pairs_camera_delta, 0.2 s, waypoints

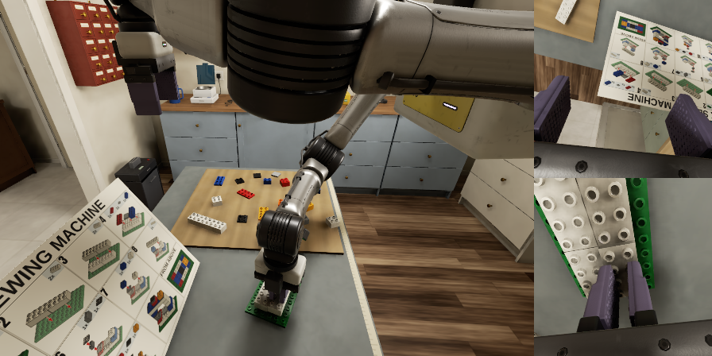R 27 250 569, 0 86 51, 92 19 -33, 13. L -191 -138 453, 0 87 50, 3 50 -86, 94. Base. Camera 549, 0 -87 -50

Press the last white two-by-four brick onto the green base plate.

R: position x=+0 y=+3 z=+2 | L: position x=+0 y=+0 z=+0 | base forward=+0 left=+0 turn_left=+0.0
